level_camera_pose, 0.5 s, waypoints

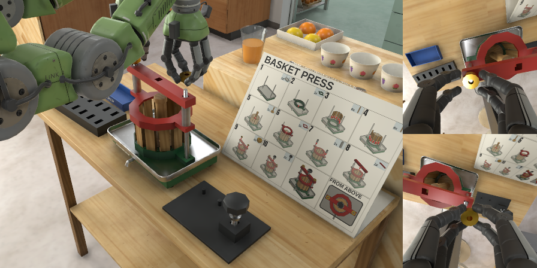R -29 430 830, 0 100 0, 85 -1 -52, 10, tips 18 -13 147, 18 12 147, -18 13 147, -18 -13 148. L -175 460 1008, 0 100 0, 45 0 -90, 32, tips 18 24 147, 18 -24 147, -18 -24 146, -18 24 147. Base. Camera 728, 0 58 81, 100 -1 0
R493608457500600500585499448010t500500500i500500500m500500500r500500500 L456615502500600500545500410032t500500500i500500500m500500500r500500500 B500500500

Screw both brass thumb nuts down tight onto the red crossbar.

R492612461500600500592500460000t500502499i500497499m500495499r500504499 L456618502500600500544500410032
